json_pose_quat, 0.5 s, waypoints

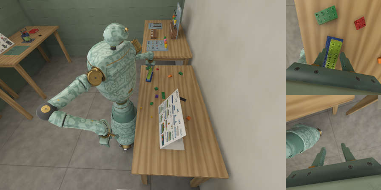R 282 -432 178, 0 -1 -100, 48 -88 1, 50. L 31 538 66, 1 2 -100, 94 35 1, 45. Base. Camera 711 -605 1087, -39 54 -74, 83 55 -3
{"right": {"position": [0.282, -0.432, 0.178], "rotation": [0.003, 0.969, 0.246, 0.002], "gripper": 0.050}, "left": {"position": [0.031, 0.538, 0.066], "rotation": [0.001, -0.570, -0.822, -0.009], "gripper": 0.045}, "base": [0.000, 0.000, 0.000]}

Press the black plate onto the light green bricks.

{"left": {"position": [0.062, 0.534, 0.148], "rotation": [-0.001, -0.596, -0.803, -0.006], "gripper": 0.049}}
